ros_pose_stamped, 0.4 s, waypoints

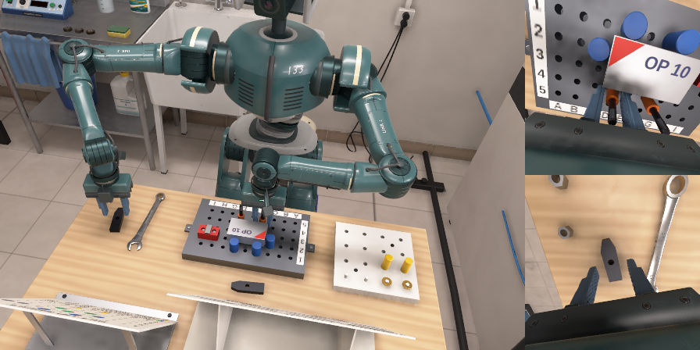R 388 -375 25, 1 0 -100, -22 98 0, 47. L 347 29 31, 0 1 -100, 2 -100 -1, 27. Base. Camera 1059 107 874, -72 -9 -68, -16 99 5
right_pose: {position: {x: 0.3880, y: -0.3747, z: 0.0248}, orientation: {x: -0.109, y: 0.994, z: -0.001, w: 0.004}}
right_gripper: {position: 0.0467}
left_pose: {position: {x: 0.3471, y: 0.0295, z: 0.0313}, orientation: {x: -1.000, y: -0.011, z: 0.001, w: 0.004}}
left_gripper: {position: 0.0267}
base: {forward: 0.0000, left: 0.0000, turn_left: 0.000}

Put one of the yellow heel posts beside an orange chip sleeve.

right_pose: {position: {x: 0.3880, y: -0.3746, z: 0.0251}, orientation: {x: -0.109, y: 0.994, z: -0.001, w: 0.004}}
left_pose: {position: {x: 0.3472, y: 0.0294, z: 0.0441}, orientation: {x: -1.000, y: -0.011, z: 0.001, w: 0.004}}
left_gripper: {position: 0.0266}
